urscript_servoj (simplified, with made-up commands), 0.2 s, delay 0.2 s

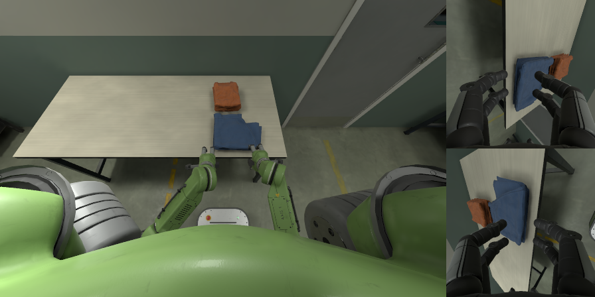R joints -10 -41 20 129 154 80 -16, 403 -151 200, 64 7 -76, -76 -4 -64, 45, tips 18 -30 146, 18 30 147, -18 30 147, -18 -30 147. L joints -43 -34 19 125 124 95 14, 389 65 200, 65 1 -76, 76 5 65, 45, tips 18 31 147, 18 -30 147, -18 -30 147, -18 30 147. Torso joints 845. Base. Head 0 63. Camera 94 0 871, 45 0 -89, 0 -100 0
right: servoj([-0.1813, -0.7223, 0.3532, 2.2464, 2.6929, 1.3922, -0.2741])
right: rq_move(165)
right: set_thumb([0.018, -0.030, 0.146])
right: set_index([0.018, 0.030, 0.147])
right: set_middle([-0.018, 0.030, 0.147])
right: set_ring([-0.018, -0.030, 0.147])
left: servoj([-0.7432, -0.5919, 0.3393, 2.1783, 2.1719, 1.6622, 0.2463])
left: rq_move(165)
left: set_thumb([0.018, 0.031, 0.147])
left: set_index([0.018, -0.030, 0.147])
left: set_middle([-0.018, -0.030, 0.147])
left: set_ring([-0.018, 0.030, 0.147])
set_torso([0.845])
set_base([0.000, 0.000, 0.0000])
set_head([-0.0011, 1.0984])

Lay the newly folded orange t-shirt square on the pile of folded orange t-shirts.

halt
